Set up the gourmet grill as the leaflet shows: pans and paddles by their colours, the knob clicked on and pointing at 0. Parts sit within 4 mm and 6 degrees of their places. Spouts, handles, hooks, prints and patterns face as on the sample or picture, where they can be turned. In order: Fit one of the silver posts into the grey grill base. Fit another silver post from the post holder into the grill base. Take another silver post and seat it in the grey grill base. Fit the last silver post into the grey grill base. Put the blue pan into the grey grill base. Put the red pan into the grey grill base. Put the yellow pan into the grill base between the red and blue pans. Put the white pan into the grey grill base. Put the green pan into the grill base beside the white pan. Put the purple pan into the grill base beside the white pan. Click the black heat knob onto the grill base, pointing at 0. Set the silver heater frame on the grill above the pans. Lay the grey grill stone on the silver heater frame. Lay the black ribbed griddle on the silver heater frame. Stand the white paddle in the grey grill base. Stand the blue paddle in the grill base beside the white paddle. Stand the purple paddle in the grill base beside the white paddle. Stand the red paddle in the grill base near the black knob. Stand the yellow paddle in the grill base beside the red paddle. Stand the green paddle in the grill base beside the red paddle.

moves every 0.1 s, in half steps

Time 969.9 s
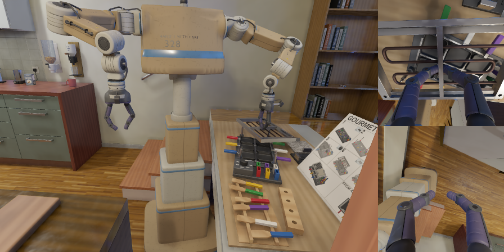C521 R436573433500600500404500474023t500480646i500520646e390479445 L600594496500600500513500401003t500510645i500490646e631497530

L463494462498538499500e487518448
L466496462498538499500e484518448
L465496464500538500500
L472498471500532500500
L480498480500524500500
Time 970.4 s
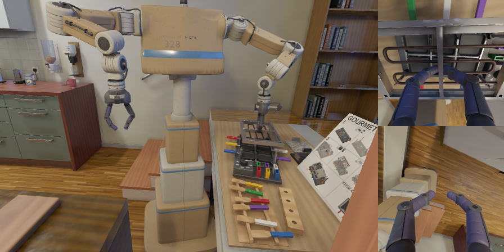C521 R436573433500600500404500474023t500480646i500520646e390479445 L592594486500600500480500402003t500510645i500490646e627501518

L490498490
L496498499
L498498503
L498498503
hold
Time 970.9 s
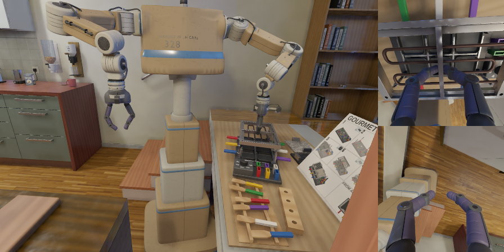C521 R436573433500600500404500474023t500480646i500520646e390479445 L591595484500600500475500403003t500510645i500490646e626503517

hold
hold
L500500503500502500500
L503504502502502501500
L503508502
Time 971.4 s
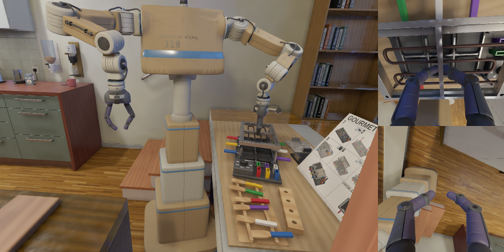C521 R436573433500600500404500474023t500480646i500520646e390479445 L591596484500600501474501404003t500510645i500490646e626503517

L499510502
L498512503
L499510502
L499508502
L499506502
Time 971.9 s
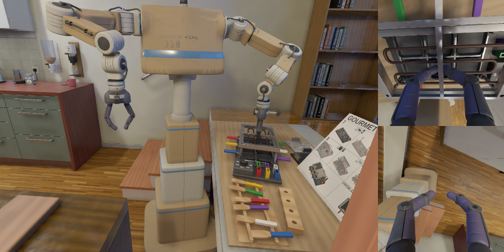C521 R436573433500600500404500474023t500480646i500520646e390479445 L591600484499600501474501404003t500509645i500490646e625505517

L499508502
L500508503
L499508504
hold
hold
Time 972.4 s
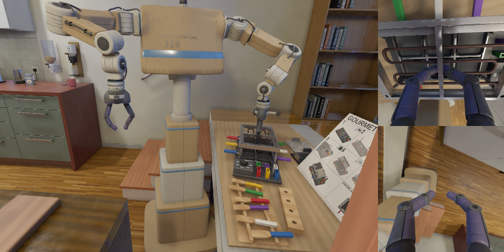C521 R436573433500600500404500474023t500480646i500520646e390479445 L591600484500600501474501404003t500509645i500490646e625505517

L500496503
L499484504
L500484503
hold
L498492503
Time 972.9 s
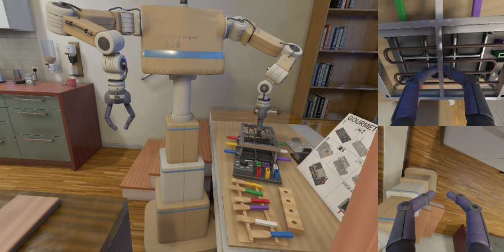C521 R436573433500600500404500474023t500480646i500520646e390479445 L591598484499600501474501403003t500510645i500490646e626504517

hold
L496494502501500498500
L497494500502500497500
L497496500505500496500
L497500500
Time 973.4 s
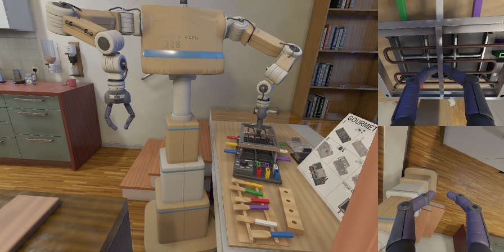C521 R436573433500600500404500474023t500480646i500520646e390479445 L591598484501600503474503404003t500510645i500490646e625505515

L497504500
L498504503
L498504503
L498506503
hold
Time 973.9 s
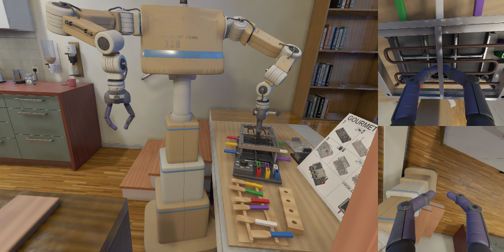C521 R436573433500600500404500474023t500480646i500520646e390479445 L591600484501600503474504404003t500509645i500490646e624506515

L499506504
hold
hold
L499494504
L499484504
L500484503
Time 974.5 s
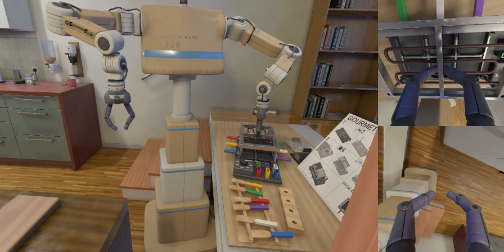C521 R436573433500600500404500474023t500480646i500520646e390479445 L591599484501600504474504404003t500509645i500490646e624505515

hold
hold
hold
L497494500503500500500
hold
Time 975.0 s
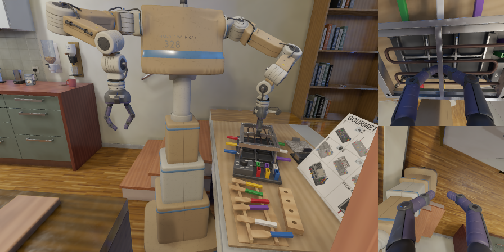C521 R436573433500600500404500474023t500480646i500520646e390479445 L591598484501600505474505404003t500509645i500490646e624505514

L497498500503500500500
L499504502
L499506502
L498506503
L498504503t500479489i500534479
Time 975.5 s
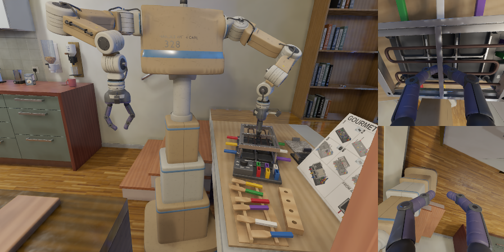C521 R436573433500600500404500474023t500480646i500520646e390479445 L591600484502600506474506404003t500509645i500490646e624506513

L498506503
hold
hold
L499498502
L498492503499500502500
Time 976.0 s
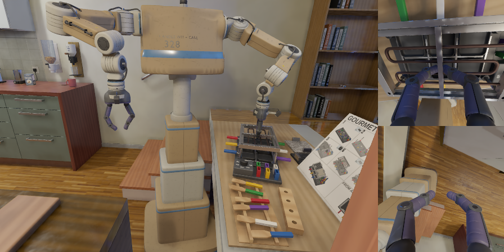C521 R436573433500600500404500474023t500480646i500520646e390479445 L591600484501600506474506404003t500509645i500490646e624506513

L498492503
L499490504
L501490506498500499500
hold
L499498504
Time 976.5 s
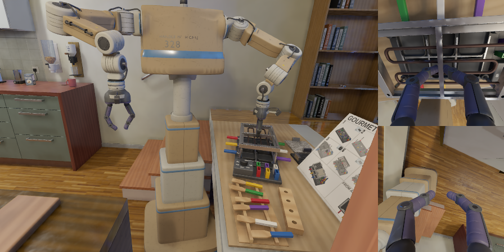C521 R436573433500600500404500474023t500480646i500520646e390479445 L591599485501600504474505404003t500510645i500490646e624505515

L499500502503500500500
L499502502
L499502502
L499502502
L497500500
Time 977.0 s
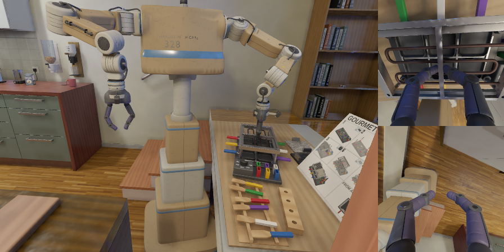C521 R436573433500600500404500474023t500480646i500520646e390479445 L591601485501600506474506404003t500510645i500490646e624506514

L497498500
L497498500
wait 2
L497500500t500489495i500518491
L497498500t500501500i500501500
Lt500502500i500498500
L499496502t500504500i500497500
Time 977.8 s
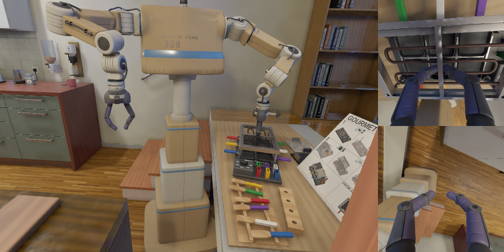C521 R436573433500600500404500474023t500480646i500520646e390479445 L591601484501600506474506404008t500512645i500487647e623506514

Lt500506500i500495499
Li500495500
Lt500504500
Li500498500
hold
Lt500500501
L500498503
hold
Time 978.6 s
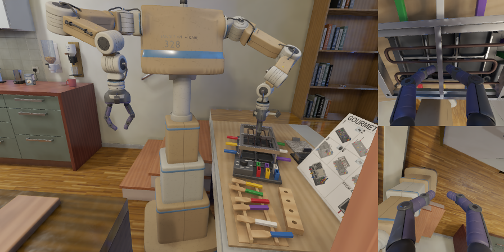C521 R436573433500600500404500474023t500480646i500520646e390479445 L591601484501600506474506404019t500518646i500482646e623506514

L499498504
hold
hold
hold
L500478503
L506458505500498500500
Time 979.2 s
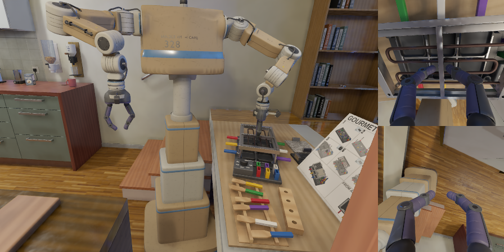C521 R436573433500600500404500474023t500480646i500520646e390479445 L591599485501600506474506404019t500518646i500482646e624506514

L534446511498496499500
L568448523497494500500t500506500i500494501
L592462531499494502500t500518500i500482501
L606478535499492502500t500529499i500472500
L611492536497492500500t500534499i500465499
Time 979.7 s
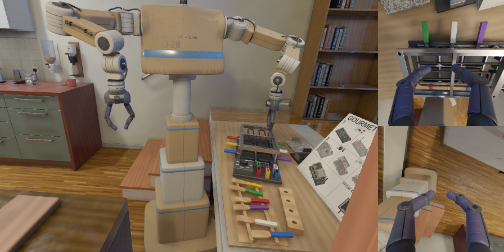C521 R436573433500600500404500474023t500480646i500520646e390479445 L609589490501600504479504402052t500535647i500467647e632493527

L611496536497492500500t500536499i500462499
L611496536497494500500t500528500i500471499
L609498535498494499500t500514500i500483499
L606498535498492499500t500505500
L608502536497492500500t500503499
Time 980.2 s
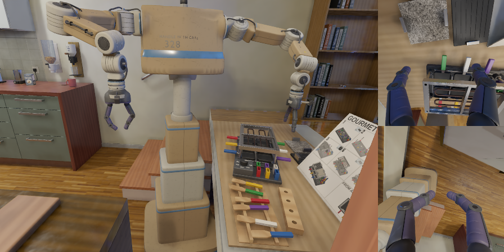C521 R436573433500600500404500474023t500480646i500520646e390479445 L638589499500600503486503401126t500573646i500426646e634485539

L604516535496492499500t500501499
L598534533497492498500
L575560527498492499500t500499500
L553580520498494499500
L527572510498496496500
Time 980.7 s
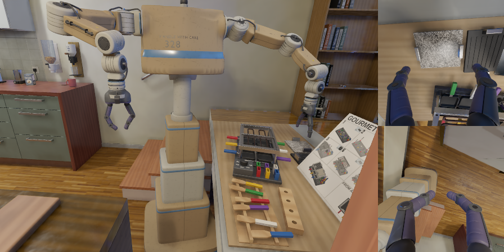C521 R436573433500600500404500474023t500480646i500520646e390479445 L661602506499600500492500400126t500574646i500426646e632494534

L508552506500496497500
L498526503
hold
hold
hold
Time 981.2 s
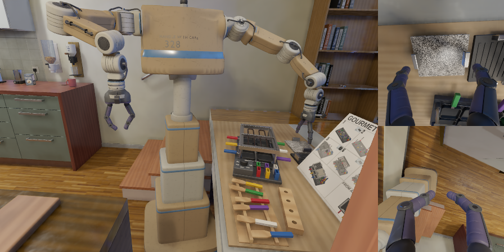C521 R436573433500600500404500474023t500480646i500520646e390479445 L663609507500600500494500400126t500574646i500426646e630500530

hold
hold
L496496499
L496496499
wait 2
Lt500501500
Lt500505498i500495498
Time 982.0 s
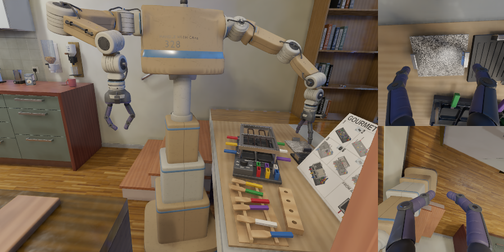C521 R436573433500600500404500474023t500480646i500520646e390479445 L663609507500600500494500400126t500575646i500426646e630500530

Lt500514492i500486493
Lt500522485i500477486
Lt500522483i500477484
Li500484488
Lt500505494
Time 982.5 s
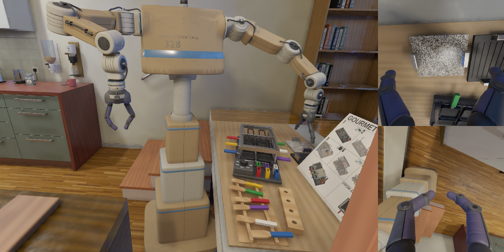C521 R436573433500600500404500474023t500480646i500520646e390479445 L663609507500600500494500400126t500601628i500401631e630500530

hold
hold
L498510503498500499500t500495505i500506504
L498526503t500495505
L498542503t500495505i500506504
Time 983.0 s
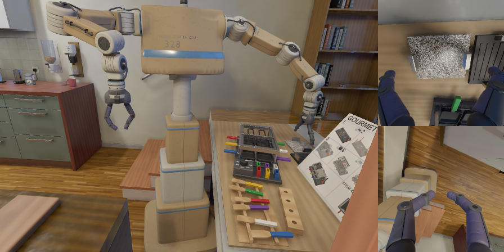C521 R436573433500600500404500474023t500480646i500520646e390479445 L663613507500600500494500400126t500596631i500403632e629503529

L498548503t500495504i500505503
L496538502t500497502
L497520500t500492505i500512507
L499506502t500490508i500509506
L498502503t500490508i500512508
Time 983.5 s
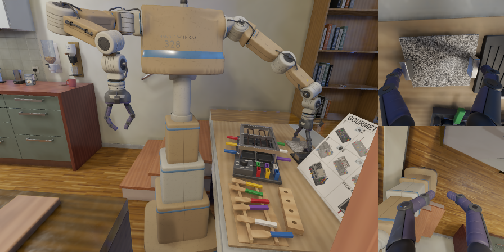C521 R436573433500600500404500474023t500480646i500520646e390479445 L663621507500600499494499400126t500586639i500414639e622513521

Lt500490507i500511507
Lt500498501i500506503
Lt500490503i500519506
Lt500479506i500535509
L497494500t500476507i500538509
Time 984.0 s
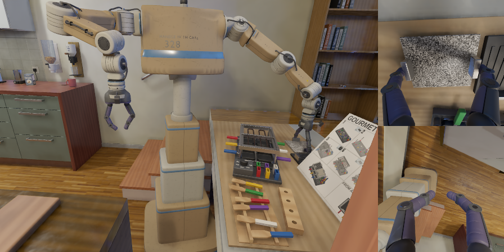C521 R436573433500600500404500474023t500480646i500520646e390479445 L663621507500600500494500400126t500581642i500419642e621514520

L496486502t500474508i500540509
L496474502498498499500
L498450503500490500500
L499426502500482500500
L494402501500474500500
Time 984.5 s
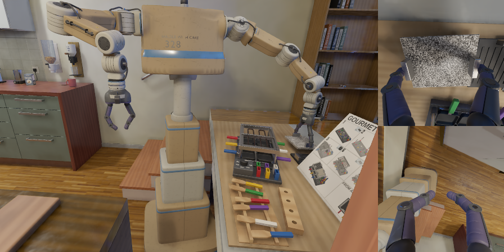C521 R436573433500600500404500474023t500480646i500520646e390479445 L663611507501600500503500400126t500580642i500419642e628504528

L488390499500468500500
L476394492499466502500
L462404484499466502500
L442418474499464502500
L427440467500464503500
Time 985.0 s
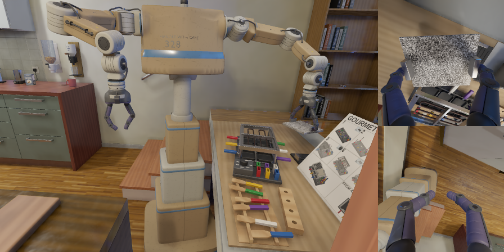C521 R436573433500600500404500474023t500480646i500520646e390479445 L654588502501600500534499406126t500581642i500419642e634484541

L416462462500464503500
L410476457500466500500
L406488455500464500500
L405492453499464502500
L407496457500464503500e494532458
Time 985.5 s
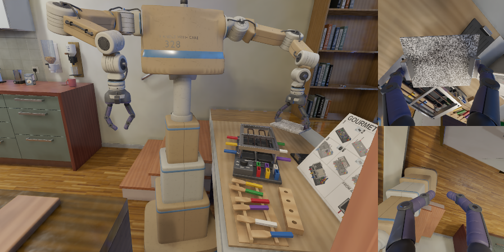C521 R436573433500600500404500474023t500480646i500520646e390479445 L631584491501600500562499422126t500581642i500419642e634486538

L405494456500464503500e491534448
L405494456500464500500e488538443
L405494456500464500500e483540440
L407494457499466502500e479532429
L406494455500464503500e477520420
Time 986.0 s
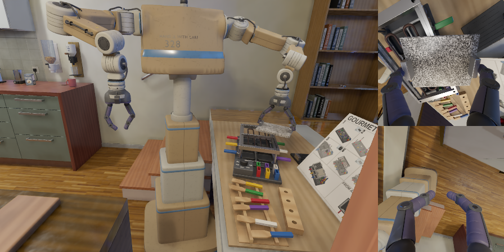C521 R436573433500600500404500474023t500480646i500520646e390479445 L607585478501600500584500446126t500580642i500419642e631495523

L410498457502464501500e472512414
L411500458500466500500e466506412
L421508465500470500500e465502421
L433514472499474502500e465502434
L458516483499482502500e475502456
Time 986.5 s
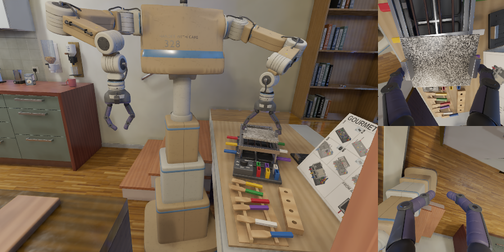C521 R436573433500600500404500474023t500480646i500520646e390479445 L587588468500600500596500471126t500580642i500419642e622497503

L480514493500488500500e484504475
L494506501e493502490
L499500502e496502495
L499498502e500500497
hold
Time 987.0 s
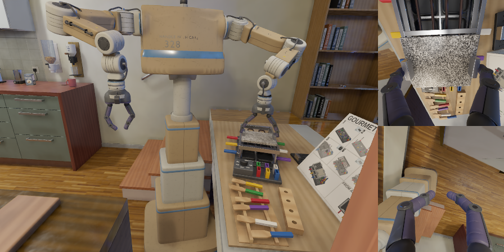C521 R436573433500600500404500474023t500480646i500520646e390479445 L586591468500600501597500475126t500580642i500419642e620498500

hold
hold
hold
hold
L499492504
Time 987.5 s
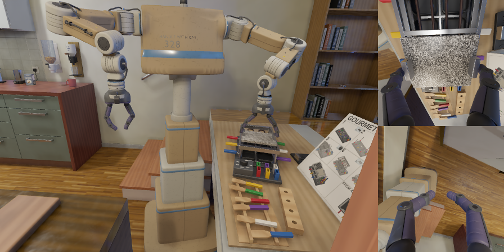C521 R436573433500600500404500474023t500480646i500520646e390479445 L586591468500600500597500474126t500580642i500419642e621498500

hold
hold
hold
L502498501500498500500
L502502501501498498500
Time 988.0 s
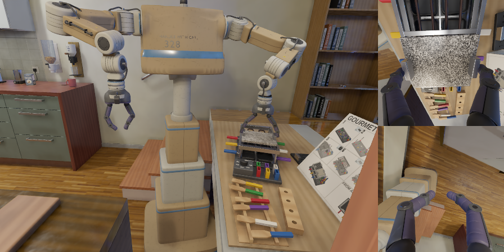C521 R436573433500600500404500474023t500480646i500520646e390479445 L586591468501600501597500475126t500580642i500419642e621498500

L502506501
L499506502
L498506503
L499506502
L499506502
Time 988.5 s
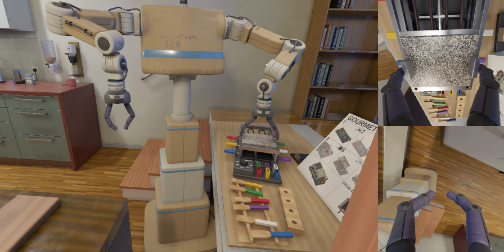C521 R436573433500600500404500474023t500480646i500520646e390479445 L587595468501600501597499475126t500580642i500419642e620500500

L499504502i500539509
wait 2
L499500504t500481506i500529508
L499498504t500494503i500509504
Lt500501499i500499499
L500496503t500503498i500497498
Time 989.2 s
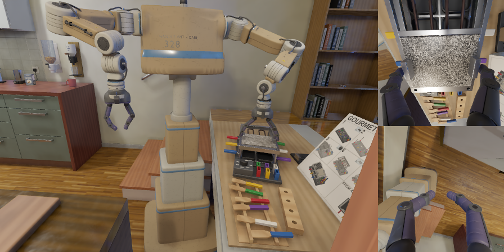C521 R436573433500600500404500474023t500480646i500520646e390479445 L586595468501600501597499475126t500583641i500417641e619500500

Lt500504497i500495497
Lt500509493i500491494
Lt500507496
Lt500503498i500498499
L499494502i500501501
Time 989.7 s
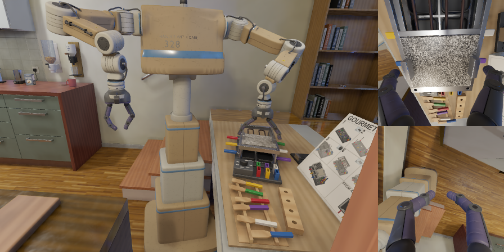C521 R436573433500600500404500474023t500480646i500520646e390479445 L587595468501600501597499475126t500590636i500410636e619500500

L499478502
L499460502
L499450502e508468493
L499452502e507464490
L500470503e501474488
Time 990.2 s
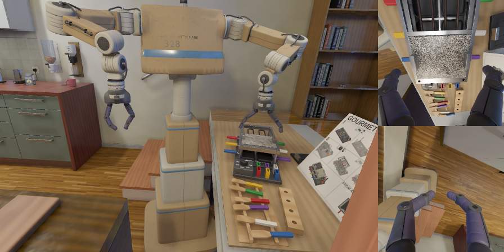C521 R436573433500600500404500474023t500480646i500520646e390479445 L587586468501600501597499475126t500590636i500411637e621494499

Le501492496
hold
hold
hold
B504499503
